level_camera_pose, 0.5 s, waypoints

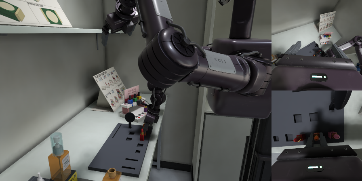R 44 520 950, -34 94 8, 22 0 98, 19. L -72 15 772, -27 62 74, 78 -31 55, 110. Base. Camera 559, 0 29 96, 100 0 0
R511630488466594508522500598019 L482504443473562574578469555110 B500500500

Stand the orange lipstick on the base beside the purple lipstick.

R511610492465593509527501596013
